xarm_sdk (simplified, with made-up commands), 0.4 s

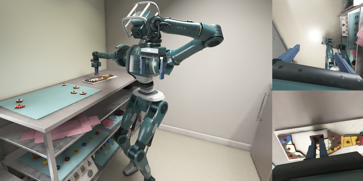R 15 -774 938, 0 0 -100, -93 -36 0, 11. L 317 374 1180, 0 0 -100, 0 -100 0, 110. Base. Camera 824 851 1335, -62 -71 -32, -76 65 3
right.set_servo_cartesian([15.1, -774.0, 937.8, -179.8, 0.2, -69.1])
right.set_gripper_position(85)
left.set_servo_cartesian([317.0, 373.8, 1180.5, -179.9, -0.2, 0.1])
left.set_gripper_position(850)
base.move(0.0, 0.0, 0.0)

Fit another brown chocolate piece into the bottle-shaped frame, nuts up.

right.set_servo_cartesian([15.9, -773.2, 938.9, -179.9, 0.1, -69.1])
right.set_gripper_position(70)
left.set_servo_cartesian([318.1, 375.1, 1179.6, -180.0, -0.1, 0.1])
base.move(-14.1, -7.1, -0.1)
